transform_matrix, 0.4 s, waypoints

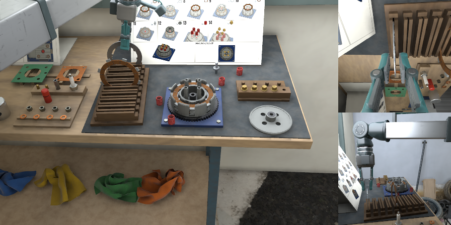R 822 -301 111, -1 20 -98, -100 -6 0, 15. Base. Camera -12 -528 581, 74 10 -66, 9 -99 -5
matrix: 0.062 -0.998 -0.011 0.822 -0.979 -0.063 0.196 -0.301 -0.196 -0.001 -0.981 0.111; gripper: 0.015
base: 0.000 0.000 0.000

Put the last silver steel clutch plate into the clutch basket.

matrix: 0.062 -0.998 -0.011 0.823 -0.979 -0.063 0.196 -0.301 -0.196 -0.001 -0.981 0.111; gripper: 0.000
